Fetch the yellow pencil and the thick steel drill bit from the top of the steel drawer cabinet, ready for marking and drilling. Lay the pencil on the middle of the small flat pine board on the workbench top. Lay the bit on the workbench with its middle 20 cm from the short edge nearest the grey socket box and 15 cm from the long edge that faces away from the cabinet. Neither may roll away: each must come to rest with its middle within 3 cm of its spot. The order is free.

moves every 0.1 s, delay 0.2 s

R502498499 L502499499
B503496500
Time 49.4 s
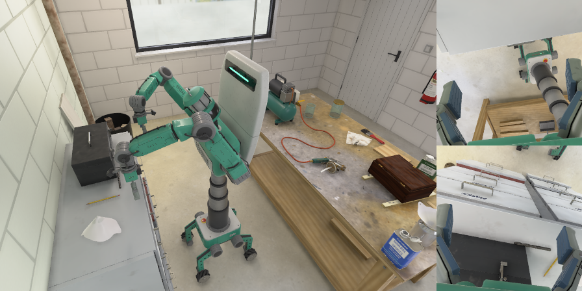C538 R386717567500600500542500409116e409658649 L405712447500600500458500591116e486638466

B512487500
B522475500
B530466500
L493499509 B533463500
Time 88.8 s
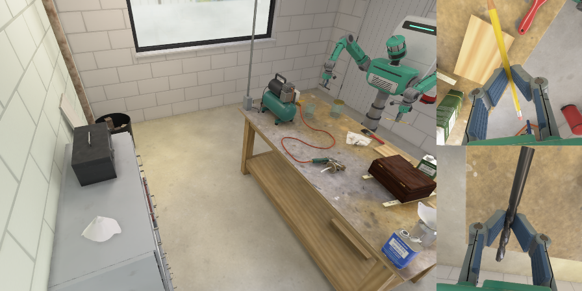C538 R759753823500600500408500462010e808659881 L840743646501600501552499586006e911662682

R486531516 L500524471499517500500
R489534513 L500533471499516500500
R492536510 L500542473500516501500
R494536508e485525496 L500547480500516501500
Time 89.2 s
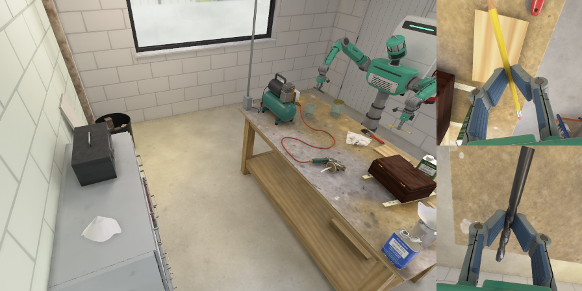C538 R752767831500600500408500462010e802668882 L839753633501600500573499569006e907674675

R495536507e485527496 L500549486499517501500
R496537507e487527494 L500548490499516501500
R497537506e488527492 L501546493499514501500
R499531504 L501540497499508501500
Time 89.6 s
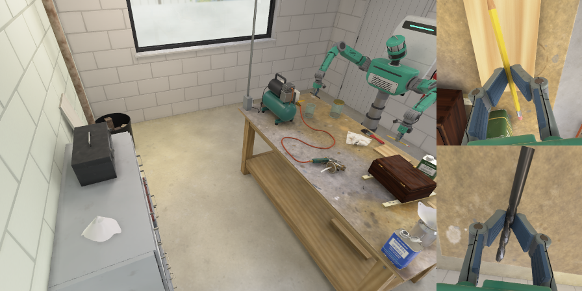C538 R748784834500600500408500462010e796678881 L839775624500600501588499548006e902690670

R500523502 L500532500
R501515502 L501522502
R501510502 L501514502
R501504501 L501505502500500500500
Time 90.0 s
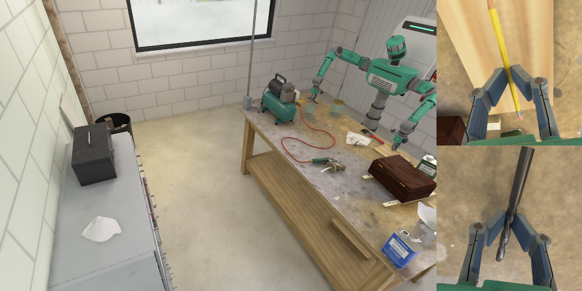C538 R748797835500600500408500462010e794685878 L839792622500600500592500539006e899699669

R501500501
hold
hold
hold
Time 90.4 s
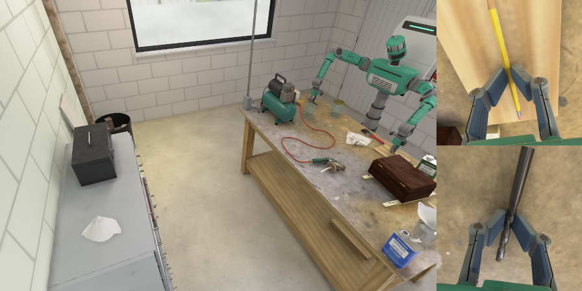C538 R748799835500600500408500462010e793686878 L839795622500600500592500539006e899701669

hold
L501497502
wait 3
R501500501 L502499501
R501502501 L502501501
R501503502 L501503502
R500503502 L500503502
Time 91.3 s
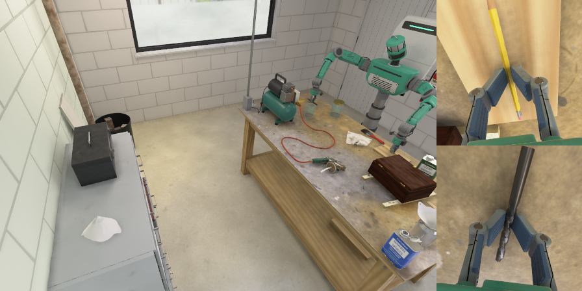C538 R748800835500600500408500462010e793686877 L839795622500600500592500539006e899701669

R500504501 L501503502
R501504501 L501503502
R501504501 L501503502
R501504501 L501503502
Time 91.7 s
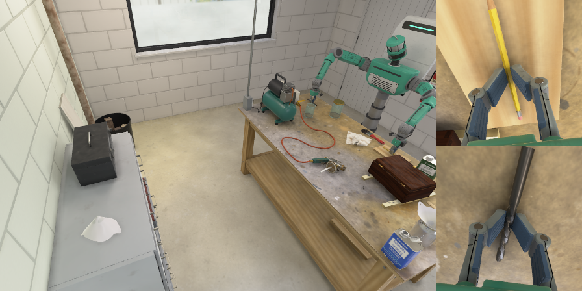C538 R747802835500600500408500462010e793688877 L839797622500600500592500539006e898703669

R501498501 L501498502
hold
hold
hold
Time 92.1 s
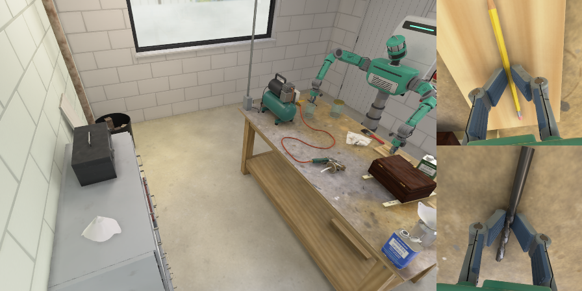C538 R748802835500600500408500462010e793688877 L839798622500600500592500539006e898703669

hold
hold
R501499501500500500520 L501498501500500500524
hold
hold
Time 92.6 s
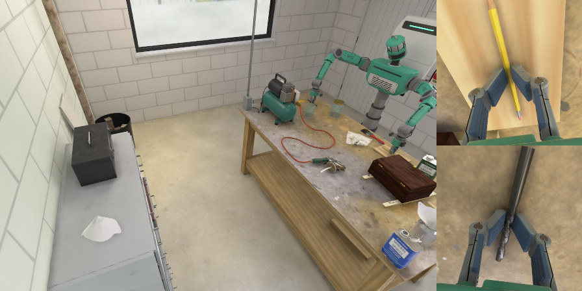C538 R748802835500600500408500462010e793688876 L839798622500600500592500539006e898703669

hold
hold
hold
R501496501 L501495502
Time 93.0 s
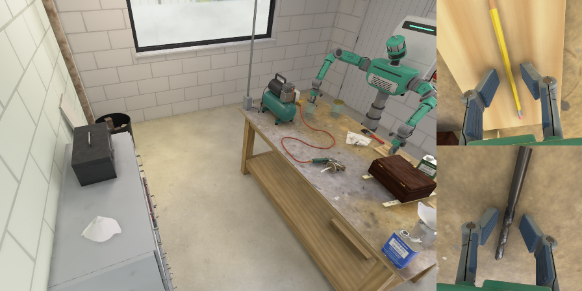C538 R748802835500600500408500462030e793688876 L839797622500600500592500539031e898703669

R501490501 L501489502
R501479502 L502478502
R502467503 L503466502
R505458503e509478510 L506456503
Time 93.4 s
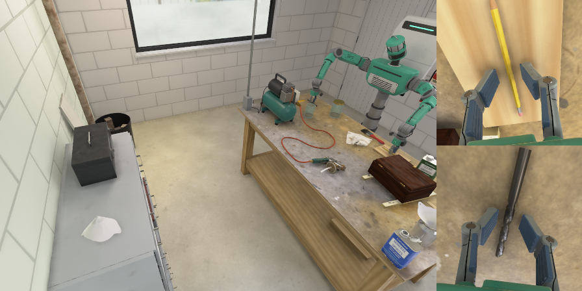C538 R748798835500600500408500462030e794685877 L839794622500600500592500539031e899700669

R508453504e512474513 L509452505
R512451506e515472514 L513450507
R516451508e517471514 L516450508
R517457508e517475514 L517456508
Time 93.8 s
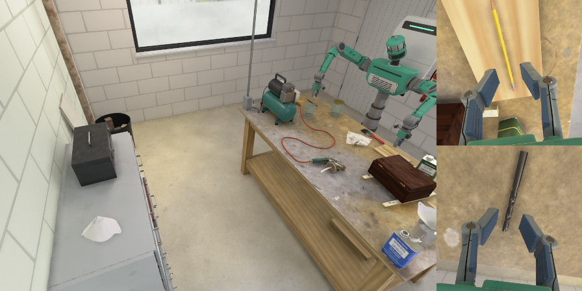C538 R751779836500600500408499462030e800672883 L842774623499600500592501539031e907686670

R515465507 L515464507
R511475506 L511474506
R507483504 L507481504
R504490503 L505489503
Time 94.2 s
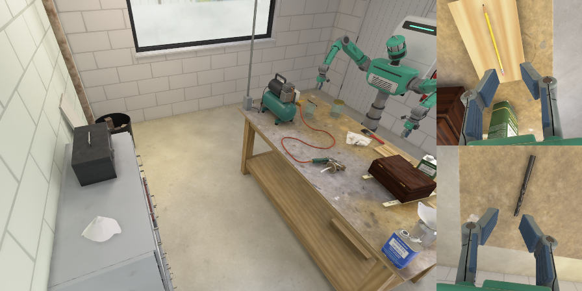C538 R757763839499600500408499462030e807661889 L848759626499600500592501539031e916676671

R502495502
hold
hold
hold
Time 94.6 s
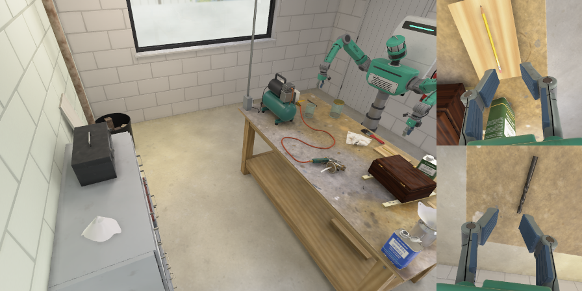C538 R758761839500600500408500462030e809660890 L849756626500600500592500539031e917675672

hold
L501497502
hold
hold
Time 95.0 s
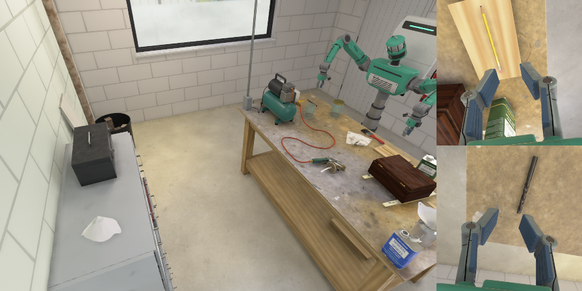C538 R758761839500600500408500462030e809660890 L849756626500600500592500539031e917675672

hold
hold
hold
hold
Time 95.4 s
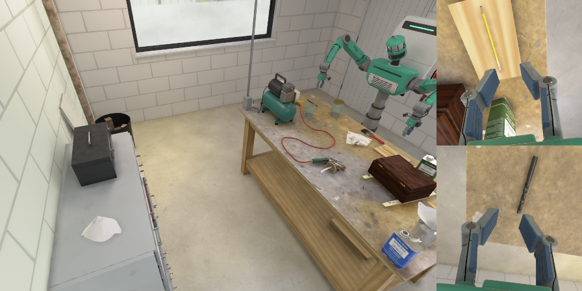C538 R758761839500600500408500462030e809660890 L849756626500600500592500539031e917675672

done
